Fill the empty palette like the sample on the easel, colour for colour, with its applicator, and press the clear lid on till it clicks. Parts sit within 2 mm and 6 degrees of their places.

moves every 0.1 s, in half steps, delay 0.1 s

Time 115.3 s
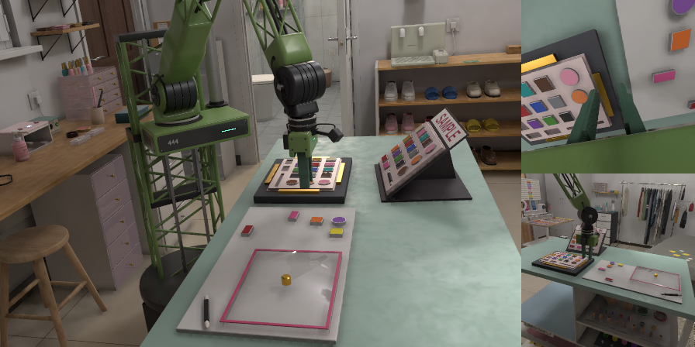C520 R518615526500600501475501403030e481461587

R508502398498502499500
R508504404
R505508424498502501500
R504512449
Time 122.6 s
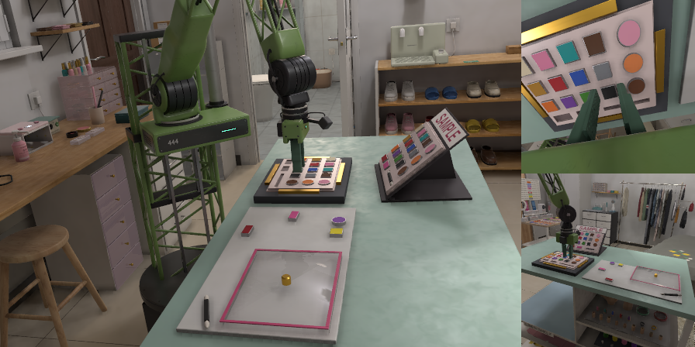C520 R515615553500600501476501403030e483450601

R486500394
R489500395498502501500
R487500396498502501500
R486500394
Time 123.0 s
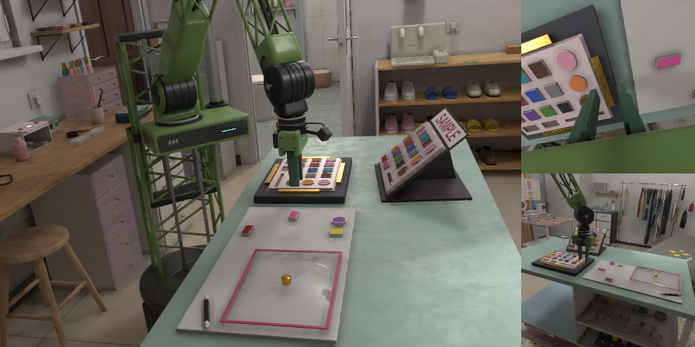C520 R512614529500600501474501403030e478457590

R488502399498502499500
R489504412
R493510438500502500500
R495514462
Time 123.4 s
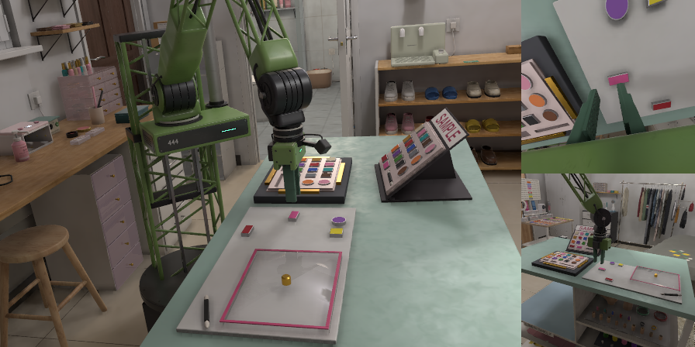C520 R509615509500600500473500404030e474465579

R499510482
hold
hold
hold
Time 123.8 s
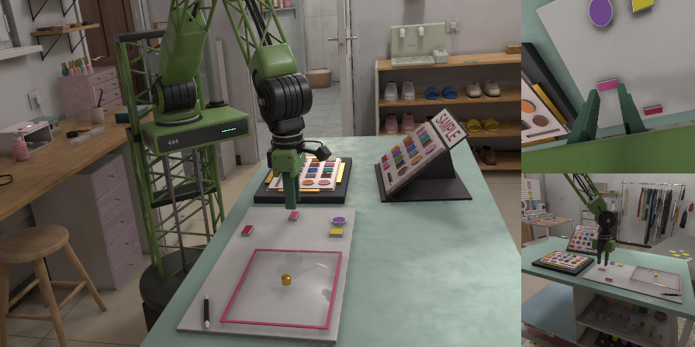C520 R509617505500600501473501404030e474469576

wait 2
R501510502498502501517
R499520502
R500522500
R499520498
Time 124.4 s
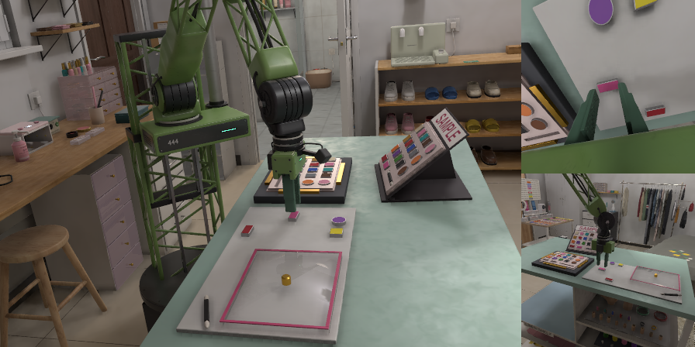C520 R509619506500600500472500404038e475470575

R500518500
R500518500
R500510500
R500504500
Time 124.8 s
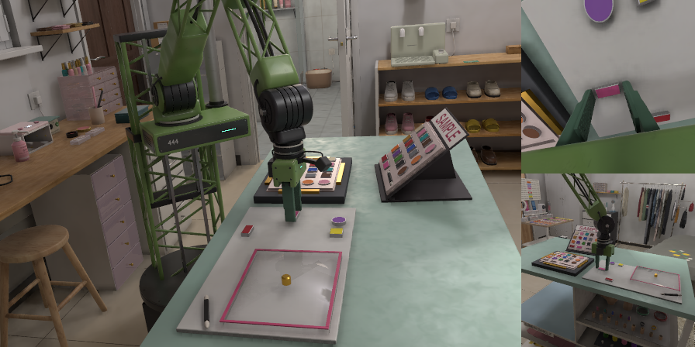C520 R509623505500600500472500404047e475472574

hold
hold
R500500500500500500460
R500500500500500500460
